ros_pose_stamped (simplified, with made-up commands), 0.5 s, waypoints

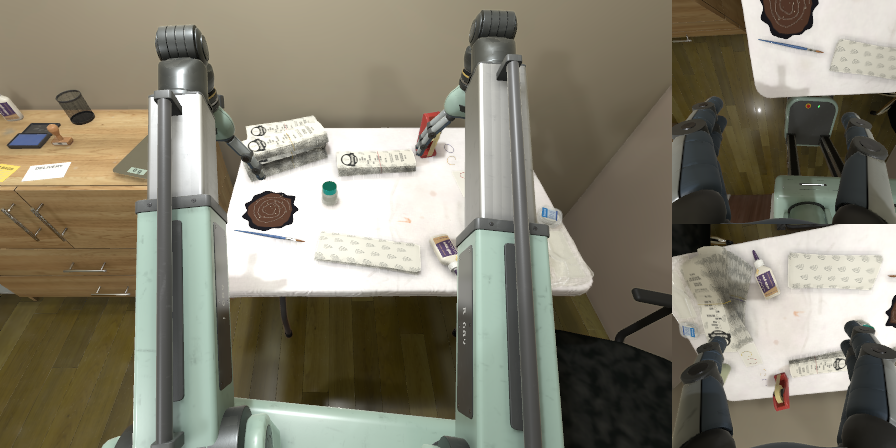R 668 -200 330, 0 0 -100, 0 100 0, 126, tips 0 -75 146, 12 74 147, -12 74 147. L 538 284 339, 0 0 -100, 0 -100 0, 126, tips 0 75 145, 12 -74 147, -12 -74 147. Camera 36 7 809, 63 6 -77, 9 -100 0
right_pose: {position: {x: 0.6681, y: -0.1997, z: 0.3299}, orientation: {x: 0.000, y: -1.000, z: 0.000, w: 0.000}}
right_gripper: {position: 0.1261}
right_thumb: {thumb_x: 0.0000, thumb_y: -0.0749, thumb_z: 0.1456}
right_index: {index_x: 0.0115, index_y: 0.0736, index_z: 0.1468}
right_middle: {middle_x: -0.0115, middle_y: 0.0736, middle_z: 0.1468}
left_pose: {position: {x: 0.5381, y: 0.2843, z: 0.3386}, orientation: {x: 1.000, y: 0.000, z: 0.000, w: 0.000}}
left_gripper: {position: 0.1261}
left_thumb: {thumb_x: 0.0000, thumb_y: 0.0751, thumb_z: 0.1454}
left_index: {index_x: 0.0115, index_y: -0.0741, index_z: 0.1465}
left_middle: {middle_x: -0.0115, middle_y: -0.0741, middle_z: 0.1465}

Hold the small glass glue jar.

right_pose: {position: {x: 0.6724, y: -0.1849, z: 0.3128}, orientation: {x: -0.045, y: -0.997, z: -0.054, w: 0.005}}
right_gripper: {position: 0.1052}
right_thumb: {thumb_x: 0.0000, thumb_y: -0.0610, thumb_z: 0.1450}
right_index: {index_x: 0.0115, index_y: 0.0596, index_z: 0.1462}
right_middle: {middle_x: -0.0115, middle_y: 0.0596, middle_z: 0.1462}
left_pose: {position: {x: 0.5464, y: 0.2763, z: 0.3305}, orientation: {x: 0.994, y: -0.113, z: 0.000, w: 0.000}}
left_gripper: {position: 0.1058}
left_thumb: {thumb_x: 0.0000, thumb_y: 0.0612, thumb_z: 0.1459}
left_index: {index_x: 0.0115, index_y: -0.0600, index_z: 0.1470}
left_middle: {middle_x: -0.0115, middle_y: -0.0600, middle_z: 0.1470}
